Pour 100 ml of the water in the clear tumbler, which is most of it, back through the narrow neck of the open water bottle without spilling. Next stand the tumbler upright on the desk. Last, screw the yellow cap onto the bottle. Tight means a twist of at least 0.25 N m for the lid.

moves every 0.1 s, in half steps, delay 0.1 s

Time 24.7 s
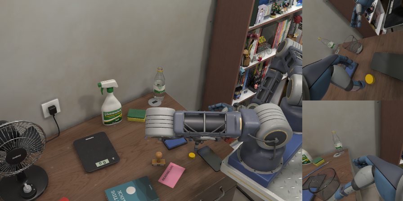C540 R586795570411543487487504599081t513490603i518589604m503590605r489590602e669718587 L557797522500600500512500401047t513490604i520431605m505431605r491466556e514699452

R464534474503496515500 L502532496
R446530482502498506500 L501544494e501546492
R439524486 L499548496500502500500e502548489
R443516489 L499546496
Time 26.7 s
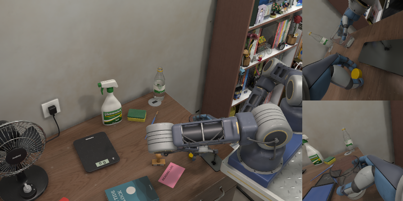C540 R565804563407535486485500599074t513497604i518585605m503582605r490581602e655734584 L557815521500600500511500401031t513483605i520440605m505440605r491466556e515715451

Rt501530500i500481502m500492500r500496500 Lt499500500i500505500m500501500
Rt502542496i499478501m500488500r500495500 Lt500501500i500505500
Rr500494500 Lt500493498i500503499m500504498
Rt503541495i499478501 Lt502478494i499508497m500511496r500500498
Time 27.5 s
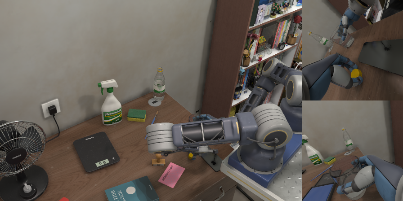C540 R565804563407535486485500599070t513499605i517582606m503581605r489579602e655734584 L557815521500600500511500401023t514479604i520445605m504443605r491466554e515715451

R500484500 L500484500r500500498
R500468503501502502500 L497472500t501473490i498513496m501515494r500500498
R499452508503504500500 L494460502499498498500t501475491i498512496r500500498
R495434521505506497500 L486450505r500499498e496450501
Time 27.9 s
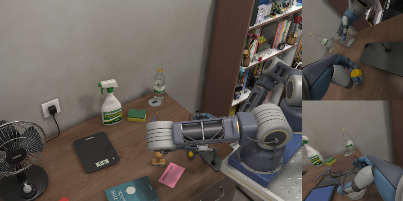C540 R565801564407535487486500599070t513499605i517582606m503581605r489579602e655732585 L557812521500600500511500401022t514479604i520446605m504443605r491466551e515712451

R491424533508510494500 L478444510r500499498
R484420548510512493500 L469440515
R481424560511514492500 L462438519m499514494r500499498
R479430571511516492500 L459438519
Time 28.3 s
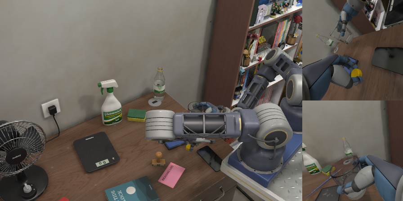C540 R563787571408539495492495600070t513499605i517582606m503581605r489579602e655720588 L552801524501600500512499401023t514479604i521445605m505442605r491465549e514699452

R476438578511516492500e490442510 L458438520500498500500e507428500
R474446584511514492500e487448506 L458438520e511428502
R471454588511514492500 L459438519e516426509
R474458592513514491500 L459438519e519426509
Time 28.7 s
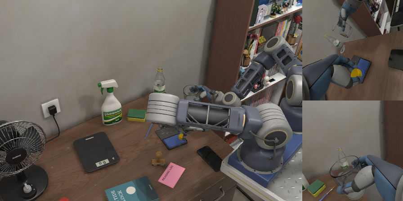C540 R557773591411545510504486599070t513499605i517582606m503581605r489579602e652705591 L542786529501600499512499401023t514479604i520445605m504443605r491465547e517678454

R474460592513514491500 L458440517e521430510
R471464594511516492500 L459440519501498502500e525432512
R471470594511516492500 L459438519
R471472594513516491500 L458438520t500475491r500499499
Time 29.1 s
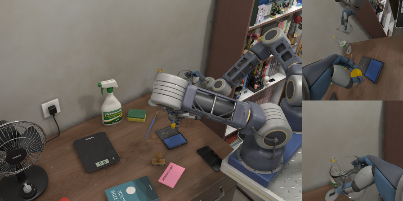C540 R550766612417550524514477596070t513499605i517582606m503581605r489579602e645697591 L533773533500600500513500401023t514479604i520445605m504443605r491465547e522662456

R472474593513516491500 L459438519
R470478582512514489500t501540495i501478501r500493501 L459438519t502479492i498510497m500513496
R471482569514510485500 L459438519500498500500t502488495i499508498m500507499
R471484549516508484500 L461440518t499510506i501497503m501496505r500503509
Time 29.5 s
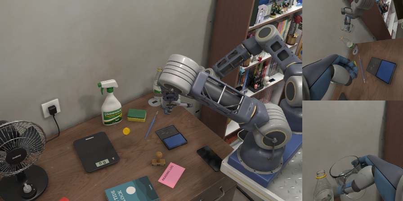C540 R544761632424553537521467592070t512499605i517582606m503581605r489579602e635694589 L523760538500600500513500401000t513460599i519454603m504456601r491464547e530649460

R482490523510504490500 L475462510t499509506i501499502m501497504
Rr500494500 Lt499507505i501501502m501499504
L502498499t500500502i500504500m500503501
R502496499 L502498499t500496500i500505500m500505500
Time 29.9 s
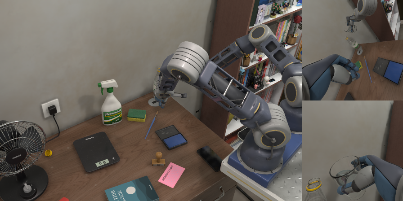C540 R541760637428555542521460589070t512499605i518582606m503581605r489579602e631694589 L519753540500600500514500401002t512467604i520453605m505453605r491467555e533645462

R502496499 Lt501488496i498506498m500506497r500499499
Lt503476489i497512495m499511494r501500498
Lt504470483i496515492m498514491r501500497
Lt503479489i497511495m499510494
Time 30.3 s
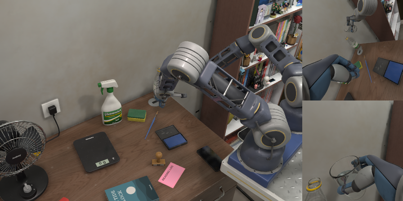C540 R541760637428555542521460589070t512499605i518582606m503581605r489579602e631694589 L519753540500600500514500401000t513461603i520458605m505458604r492466554e533645462

Lt502488495i498507497m500506497r500500498
R500496500502500499500 L499494491500498500500t501496497i500502499m499500499
R497496500 L496486481500496500500t500513501i503489501m500486502r500500501
R493494500504500495500 L491474462500494500500t499528501i503477501m500476502r500500503
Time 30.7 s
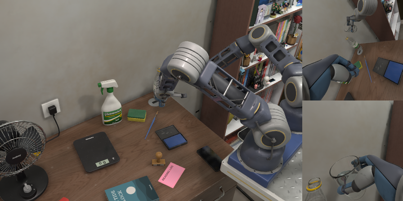C540 R540760637428555542521460589070t512499605i518582606m503581605r489579602e631694589 L519753539500600500515500401000t513460603i519456605m505459604r492466552e533645462

R488494501506502491500 L484462445500490500500t499531501i502478501m500473501
R483492504508502490500 L478450430500486500500t499523501i500481500
R479494505508502487500 L477444421500484500500r500500501
R477492506510502486500 L475442420500484500500t500504500m500498500
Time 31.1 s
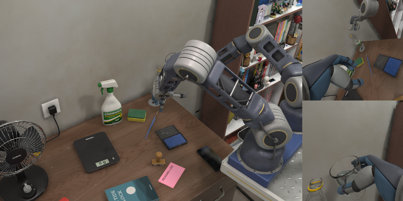C540 R537760638432558545519455587070t512499605i518582606m503581605r489579602e625693587 L514744526500600500523500403045t512489604i522432606m505431606r492466555e541635449

R476492504511500485500 L474442418500484500500i499499499
R481492504510502486500t503540495i499478501m501488500 L476442417500484500500t501500500i499501499m501501500
R483494504508502490500 L474442418500484500500
R490494502505500494500 L478446423500486500500
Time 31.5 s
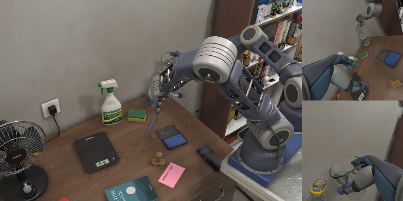C540 R533759640439561550515447584070t512499605i517582606m503581605r489579602e620693585 L509733511500600500534500406048t512491604i520430606m505430606r492466555e550628440

R494496502504500495500 L480452429500486500500
L484462445500488500500
L490474465
L496486481500498500500
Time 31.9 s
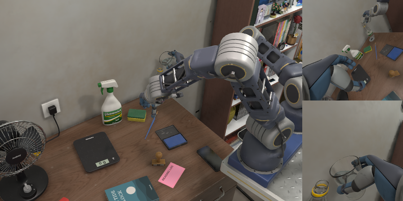C540 R531759640441562552513445582070t513499605i517582606m503581606r489579602e617693584 L504722495500600500544500410048t512491604i520431605m506431605r492466555e562621434

hold
hold
hold
L502498499
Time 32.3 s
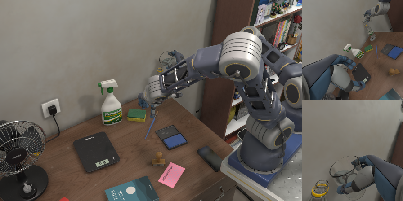C540 R531759640441562551514445582070t513499605i517582606m503581606r489579602e617693584 L504721494500600500544500410048t512491604i520431605m506431605r492466555e563621434

R500496497
hold
hold
Rt501540495i501479501m500488499r501494500
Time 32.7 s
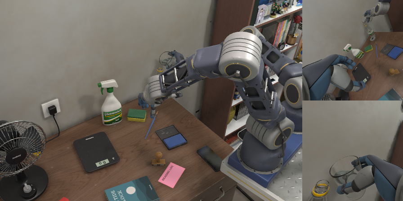C540 R531759640441562551514445582070t513499605i517582606m503581606r489579602e617693584 L504721494500600500544500410048t512491604i520431605m506431605r492466555e563621434

hold
hold
hold
hold
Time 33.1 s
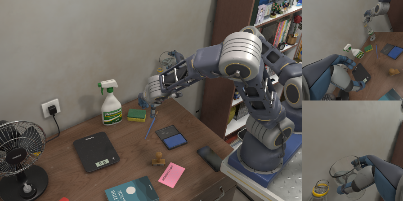C540 R531759640441562551514445582070t513499605i518582606m503580605r489579602e617693584 L504721494500600500544500410048t512491604i520431605m506431605r492466555e563621434

hold
hold
hold
R502494499502500499500
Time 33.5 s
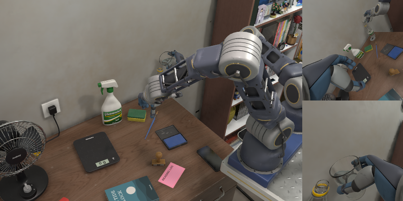C540 R531759640441562551514445582070t513499605i518582606m503580605r489579602e617693584 L504721494500600500544500410048t512491604i520431605m506431605r492466555e563621434

R500496497504500495500
R498496494508500490500
R495496493511500488500
R494496492511500488500
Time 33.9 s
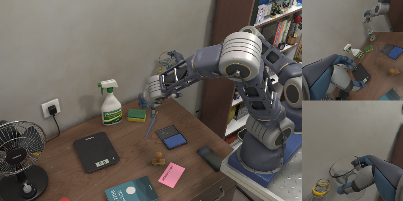C540 R530759640443563553511442581070t513499605i518582606m503580605r489579602e616693584 L504721494500600500544500410048t512491604i520431605m506431605r492466555e563621434

R494498492511500488500t500540495 L502498499
R497496495509500489500
R498494494511500488500
R499490496512500486500
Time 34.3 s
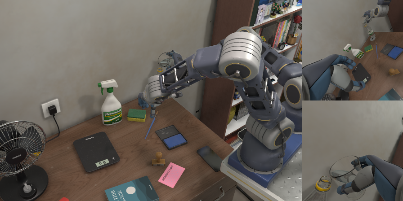C540 R529760639450564558505435576070t513499605i518581606m503580605r489579602e611693582 L504721494500600500544500410048t512491604i520431605m506431605r492466555e563621434

R499490496512500486500
R498490497510500486500
R499492496508500490500
R502494499507500493500
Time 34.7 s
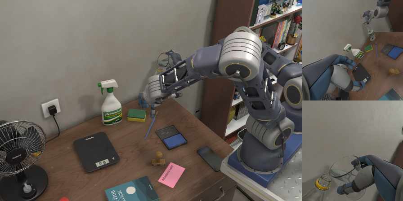C540 R528759638456564563499429571070t512499605i518581606m503580605r489579602e609692580 L504721494500600500544500410048t512491604i520431605m506431605r492466555e563621434

hold
R500496497502500496500
R500496497502500496500e498506501
R500494497505500497500
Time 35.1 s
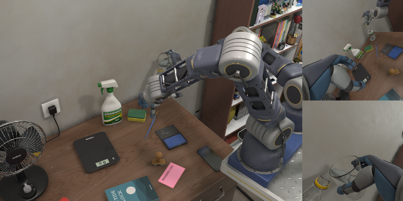C540 R528758639458563565496427568070t513499605i518581606m503580605r489579602e608691580 L504721494500600500544500410048t512491604i520431605m506431605r492466555e562621434

R503494498505500497500
R500494497502500496500
R500496497502500496500
R500496497502500496500
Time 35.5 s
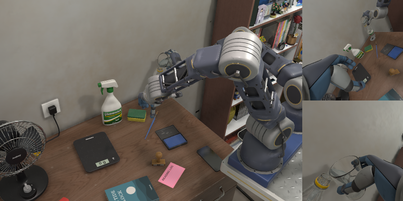C540 R528758638460563567494426567070t513499605i518581606m503580605r489579602e608692580 L504721494500600500544500410048t512491604i520431605m506431605r492466555e562621434

R502496499505500497500
R502494499505500497500
R500494497502500496500
R500494497502500496500
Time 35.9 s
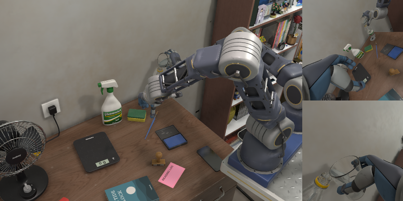C540 R528758638462562568491424565070t513499605i518581606m503580605r489579602e607691579 L504721494500600500544500410048t512491604i520431605m506431605r492466555e562621434

R502496496504500495500
R503496498505500497500
R500494497505500497500
hold
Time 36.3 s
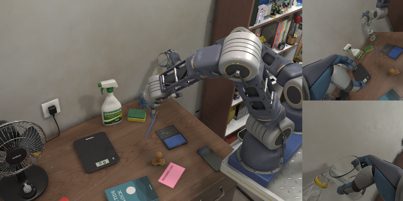C540 R528757638464562570489423563070t513499605i518581606m503580605r489579602e606691579 L504721494500600500544500410048t512491604i520431605m506431605r492466555e562621434

R500494497502500496500
R502494499504500495500
R500494497504500495500
R500496497504500495500
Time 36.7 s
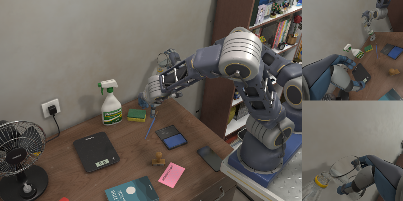C540 R528757638466561571487422561070t513499605i518581606m503580605r489579602e605691578 L504721494500600500544500410048t512491604i520431605m506431605r492466555e562621434

R500496497504500495500
R502496499505500497500
R502494499505500497500
R500494497504500495500
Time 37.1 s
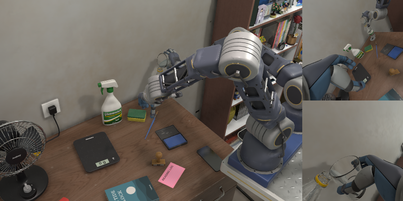C540 R528757638467560573484421559070t513499605i518581606m503580605r489579602e604691578 L504721494500600500544500410048t512491604i520431605m506431605r492466555e562621434

R500494497504500495500
R500494497504500495500
R500494497504500495500
R500494497505500497500
